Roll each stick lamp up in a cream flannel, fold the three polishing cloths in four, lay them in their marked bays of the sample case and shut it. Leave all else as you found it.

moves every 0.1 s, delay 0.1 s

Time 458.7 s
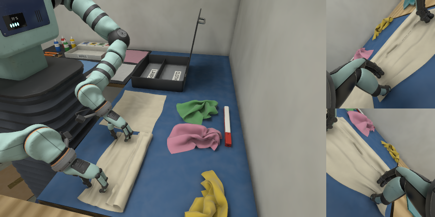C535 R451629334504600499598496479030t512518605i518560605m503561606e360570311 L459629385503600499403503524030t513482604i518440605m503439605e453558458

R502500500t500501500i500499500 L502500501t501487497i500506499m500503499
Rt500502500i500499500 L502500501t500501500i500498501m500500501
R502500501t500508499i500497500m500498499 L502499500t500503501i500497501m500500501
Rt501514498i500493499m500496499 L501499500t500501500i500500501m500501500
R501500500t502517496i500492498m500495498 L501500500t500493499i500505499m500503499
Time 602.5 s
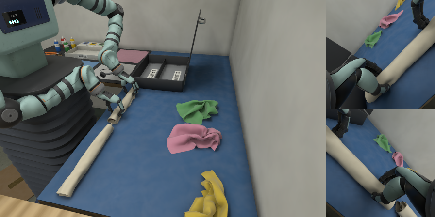C535 R447627423503600500598497478024t513521604i518558605m503559605e383585364 L457627465502600499402502521024t513478604i518442605m503441605e434543533

Rt499493500i500506500 Lt500507500i500495500
Rt500496500i500502500 Lt500504500i500498500
Rt500499500 Lt500501500
Rt500498500i500502500m500503500 Lt500503500i500498500m500497500
R499498499t500496500i500504500m500504500 Lt500504500i500496500m500496500
Li500496500
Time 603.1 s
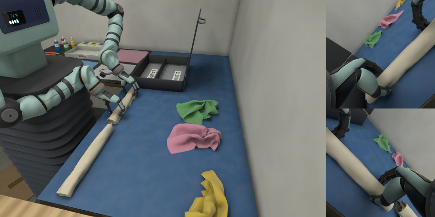C535 R447627423503600499598497478036t512515604i518563605m503564605e383585364 L456627465502600499402502521036t513485604i518437605m503436605e434543533

hold
R499498499 L499497500
R500492499 L500492499
R501486499 L501485499
R503479499e502499503 L503478498
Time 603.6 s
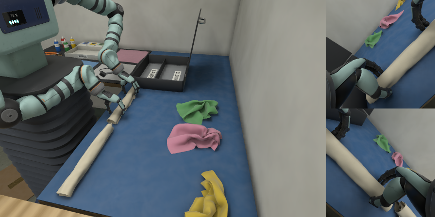C535 R447626422503600499598497478043t512511604i518567605m503567605e383585364 L457626465502600499402502521043t512488604i518433605m503433605e434543533

R503474499e502499505 L504474498
R503474498e502499506 L503475499
R503479498e505499503 L502479498
R502487499e505498501 L501487498
Re503499501
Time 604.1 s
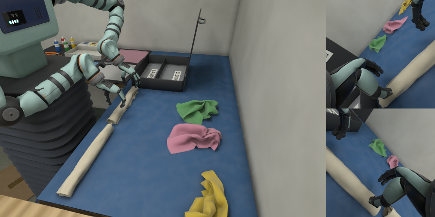C535 R449614422503600500598497478043t512511604i518567605m503567605e384584366 L459614465502600499402502521043t512489604i518433605m503433605e436535536

R499498499
hold
R500499498t500501500 L500498499
R505498492500498500500 L506496494500502499500
R510496484500496500500 L512495488500504499500t500499500
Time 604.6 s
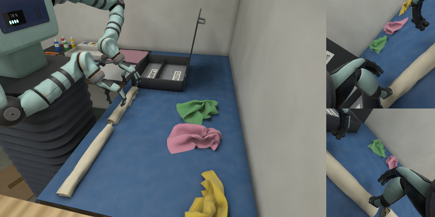C535 R450613421503600499598497479043t512511604i518567605m503567605e385584365 L459613464502600499402502522043t512489604i518433605m503433605e436535536

R515495478500494500500t501505500i500497500m500499500 L517494484500505499500t500495500i500503500m500501500
R518495474500492500500t500501500i500498500m500498500e515494470 L520493481500505500500t500498500i500502500m500502500
R520494471500491499500t500503500m500499500e518491466 L522492480500506500500t500496500i500502500m500501500
R522494470500491499500t500507499i500496500m500497500e517488465 L523492478500507499500t500500501i500501500m500502500e518495485
R522495470500491500500t500501500i500499500m500500501e516486466 L524493477500507499500t500497500i500502500m500501500e519496483
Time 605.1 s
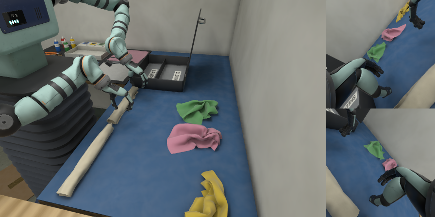C535 R460611408503600500600496492039t513514604i518565605m503566605e391581352 L470610455503600499405503532038t513485604i518435605m503434605e443534531

R522495470500491500500t500504500i500497500m500499500e516484467 L524493477500507499500t501493499i500505500m500502500e518497483
R523495472500491500500t500497500i500501500m500499500 L523494476500507499500t500499499i500500501m501500500e517497482
R523496473500491500500t500498500i500500501m500498500 L523496475499507499500t500501500i500500501m500502500
R523499475500490500500i500501500 L523498474499508500500i500499500
R524501476501490500500i500499500 L523500471500508500500
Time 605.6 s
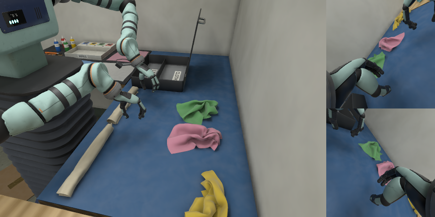C535 R473610393503600500599497510035t513516604i518564606m503564605e400572335 L484608442503600498411504545034t513483604i518436606m503436605e453533520

R525502476501490499500m500499500 L525501468500509499500
R526503476500490499500 L525503466500509499500i500501500
R527504477500489500500t500504500i500497500m500499500 L525504464500509500500e517499464
R526505478501489500500t500501500i500499500 L524505464499509500500e516498462
R524505479501491500500t500503500i500497500m500499500 L522505467499509499500t500499500m500501500
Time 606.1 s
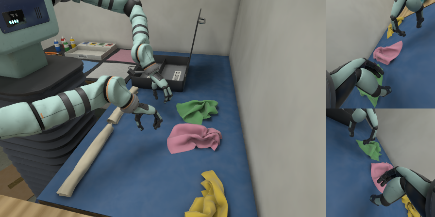C535 R488612380503600501595497530033t513517604i518562605m503563605e408562325 L499611423503600498420503559034t513484604i518438605m503437605e462533504

R522504481500492499500t500499500i500501500 L520505470500508499500
R518502485500493499500 L517503475500507500500t500496499i500503499
R514502488500494500500t500499500i500501500 L512502480500506500500t500499500i500501500
R508500494 L506500489
hold
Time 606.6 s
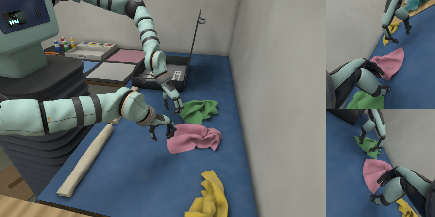C535 R499615372503600502590497543033t513517604i518562605m503562605e415554324 L509614409502600498428503570031t513482604i518439605m503438605e467532486

hold
R498498500
hold
hold
hold
L499499501
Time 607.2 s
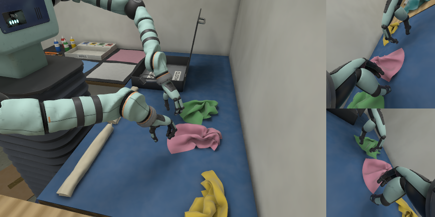C535 R499615371503600502590497543032t513517604i518562605m503562605e416554324 L509614409503600498428503570032t513483604i518439605m503438605e468532485

L499499501
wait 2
L499498500
R499498501e502501499 L499497500e502500500
Re502503496 Le503502502
R499498500e502507495 Le504504503
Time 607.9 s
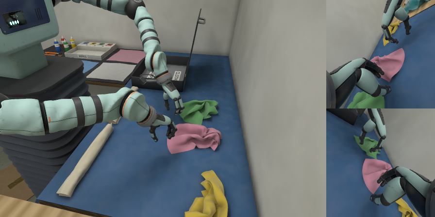C535 R499615372503600502590497543032t513517604i518562605m503562605e416554324 L509614409503600498428503570032t513483604i518439605m503438605e468532485

R499497500e502508494 Le504504504
Re503510493 Le505504504
R499497500e503512492 L499497500e506505505
Re504513492 Le506506506
Re505512491 Le507506506
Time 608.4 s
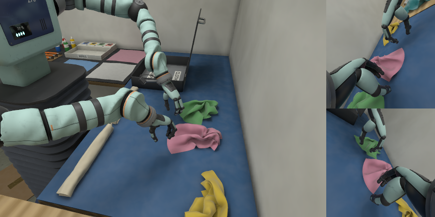C535 R499615371503600501590497543032t513517604i518562605m503562605e417559320 L509614409503600498428504570032t513483604i518439605m503438605e470535488

Re505513491 Le507506505
Re505513492 Le507507505
Re506512493 Le506507505
Re506512493 Le506506504
R499498501e506511494 Le505506503
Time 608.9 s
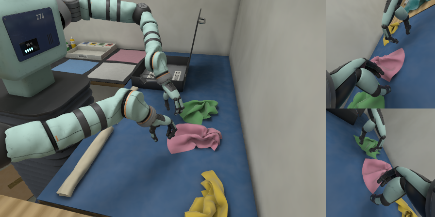C535 R499615371503600501590497543032t513517604i518562605m503562605e419567315 L509614409503600498428504570032t513483604i518439605m503438605e474539491

R499499500e505509495 L499499500e504505502
R499499500e504507497 Le503504501
Re503505498 Le503504501
L498500501
hold
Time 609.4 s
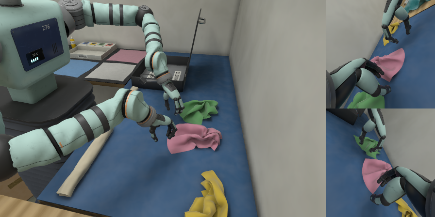C535 R499615371503600502590497543032t513517604i518562605m503562605e421571312 L509614409503600498428503570032t513483604i518439605m503438605e476541493

L499499500
hold
hold
R503502501500496500500 L503501499499495499500
R506503502500492500500 L507502497499490499500
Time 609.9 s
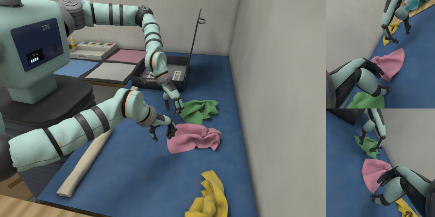C535 R500615371503600501590497544032t513517604i518562605m503562605e421571312 L509614409503600498428504569032t513483604i518439605m503438605e476542493

R509503502500490499500 L510503496500486500500
R511503502500489499500 L512504495500484500500
R511504502500488500500 L513504495500483499500
R511505502500487500500 L514504495500482499500
R511505503500488500500 L513505495500482499500
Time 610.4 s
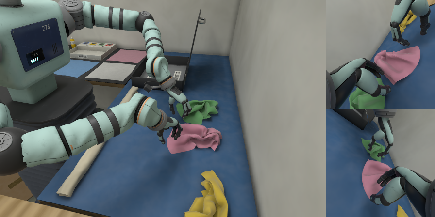C535 R506618372503600502579497562032t513517604i518562605m503562605e425570315 L516617406504600498411504545032t513483604i518439605m503438605e477546487

R510506503500489499500 L511506495499484499500e502508479
R508506503500491499500 L509506496499487499500
R506506502500493500500 L507507497500490499500
R503507502500496500500 L504508499500493499500
R501510502500498500500 L502510500500495498500
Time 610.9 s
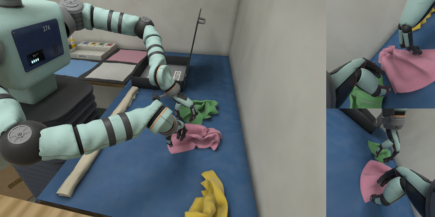C535 R511622374502600503566496575032t513517604i518562605m503562605e430571322 L522621404505600499402505521032t513483604i518439605m503438605e477551478

R501511502500498500500 L501512500500496498500
R501511501 L501513500500497499500
R500510501499499500500 L500512499500498499500
R500507501 L500509500500498499500
R499504501
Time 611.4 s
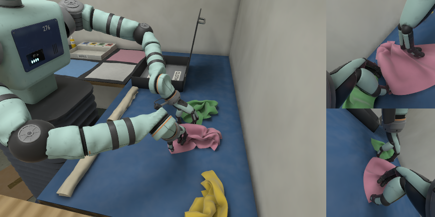C535 R512628374502600502564497576032t513517604i518562605m503561604e431574326 L523628404507600499401507515032t513483604i518439605m503438605e476556474

L500500500
R499502501500499500500m501504502
L499499501
L499499501
hold
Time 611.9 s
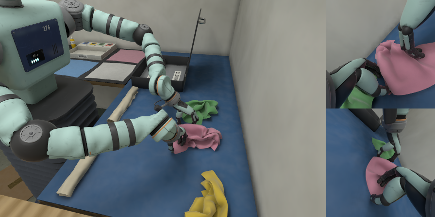C535 R512629374502600503564496577032t513517604i518562605m504562605e431574327 L524629404507600499401507514032t513483604i518439605m503438605e476557473

hold
R499498501
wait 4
R499499501
R499500501
hold
hold
R498500500
Rt500501501 Lt499499500
R499500500
Ri500498500m500499500
Rt501506499i500495499m500497499
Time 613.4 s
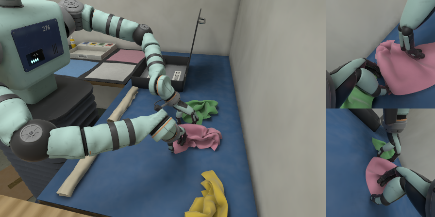C535 R512629375502600502564497577032t512517605i518562605m504562606e431574327 L523629404507600499401507514032t513483604i518439605m503438605e476557473

R500501501t501510498i500492499m500495499
Rt501513497i500492498m500494499
R500500502t501511498i500495499m500496499
R500500502t501510498i500495499m500496499
Rt500504499i500497500
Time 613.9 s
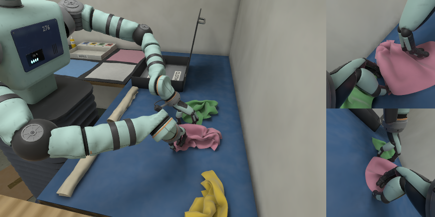C535 R512630375502600502564497577014t513528603i518553604m504556604e431574328 L524629404507600499401507514032t512483604i518439605m503438605e476557473

R499500501t500501500i500500501m500499500
Rt499498501
Rt499496502m500500501
Ri500503501
hold
R499501500t499496501m500499500
hold
Rt499495501 Lt500500501
Rt499494502i500502501m499501501
Rt499493502i500504501m499503501
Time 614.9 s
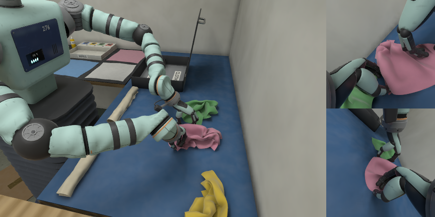C535 R512630375503600503564496577010t513530603i518552604m504553604e432575328 L524629404507600499401507514032t513483605i518439605m503438605e476557473

R499501500t499492502i500505501 Lt499500500
Rt499491502m500504501 Lt499501499
Rt499490501i500505500
Rt499489501
Rt499488501i500504500m500503500
R498501500t499490502i500500501m500502501
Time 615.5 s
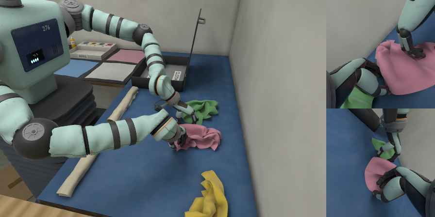C535 R513629375503600503564496577017t513527603i518557605m503555605e432574328 L524629404507600499401507514032t513483604i518439605m503438605e476557473

Rt500498501i500499500m500499500
R498501500t500506499i500495499m500497499
Rt501511498i500492498m500495499
R499501500t501512497i500493498m500496499
Rm500497499
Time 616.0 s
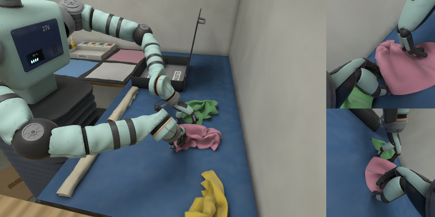C535 R512630375502600502564497577012t513528603i518553604m503553604e432574328 L523629404507600499401507514032t512483604i518439605m503438605e476557473

R500500502t501508498i500497499m500497499
Rt500502500i500499500m500499500
Rt499498501i500501501m500500501
Rt499497501i500502501
Rt499496501i500502501
Rt499496502i500503501
hold
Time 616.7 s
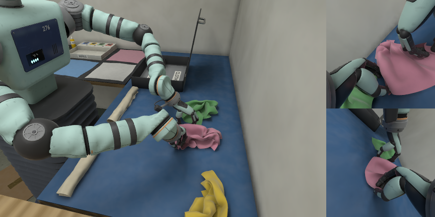C535 R513630375503600503564496577005t513533603i518551604m503550604e432575328 L524629404507600499401507514032t513483604i518439605m503438605e476557473

R499499501t500499501i500501501
Rm500499500 Lt500500501
R500500501t500504499i500496499m500497500
R500499502t501508497i500494498m500496499
Rt501509497i500494498
Rm500497499
R500498501t500506498
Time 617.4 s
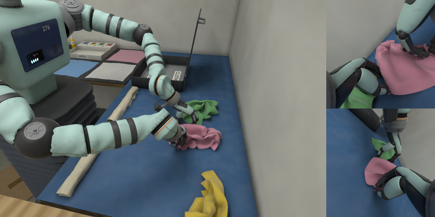C535 R513630376502600502564497577000t514536602i518548603m503548604e432574329 L524629404507600499401507514032t513483605i518439605m503438605e476557473

R499499501i500496499
Lt500500499
Rt500506498m500498500
Rt500507498
hold
Ri499495498m500497499
Rt500507497
hold
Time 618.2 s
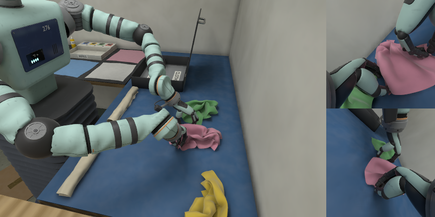C535 R513630376503600502564496577000t514536603i518548604m503547604e432574329 L524629404507600499401507514032t513483604i518439605m503438605e476557473

R499497500500502500500
R498495498500503500500
R497494497500504500500
R496494495500506500500 L499500500
R496495494500507500500
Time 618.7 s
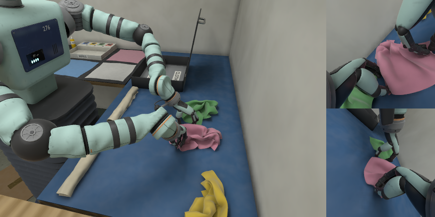C535 R513628375502600502568497573000t513536603i517548604m503546604e431574327 L524629404507600499401507514032t513483604i518439605m503438605e476557473

R496496493501508500500
R495497491500511500500 Lt500500501
R495498489500513500500
R495498487500514500500
R494498487500514500500 L499500501
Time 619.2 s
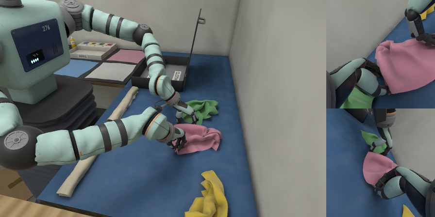C535 R511627370503600502581496558000t513536602i517548604m503546604e428574321 L524629404507600499401507514032t512483605i518439605m503438605e476557473

R494499488500513500500 Lt501500500
R495499488500513501500
R496498490500512500500
R496498492500509500500
R497498495500506500500
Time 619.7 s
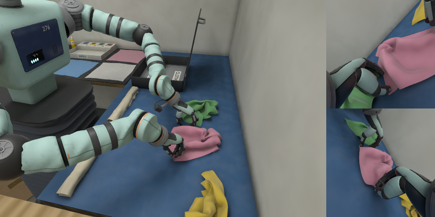C535 R508627363503600502593497537000t513536602i517548604m503546604e423575316 L524629404507600499401507514032t513483605i518439605m503438605e476557473

hold
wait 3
R499499501
R499500501
hold
hold
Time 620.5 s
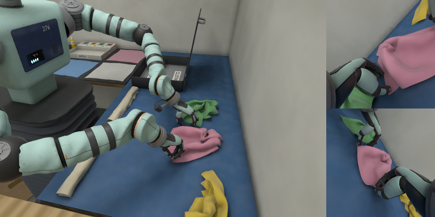C535 R508627362503600501594497533000t513536602i517548604m503546604e422576315 L524629404507600499401507514032t513483605i518439605m503438605e476557473

R499498498
R498498495500502500500
R497498492500503500500
R496498491500503500500 Lt500500499
R495499490500503500500
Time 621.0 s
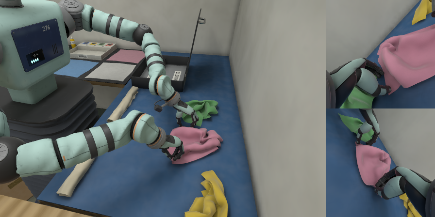C535 R507627360503600501595497531000t513536602i517548604m503546604e421575314 L524629404507600499401507514032t513483605i518439605m503438605e476557473

R496499489499503500500
R496498490499503500500
R496497491500503500500
R497498492500502500500 Lt501500501
R498499494500502500500
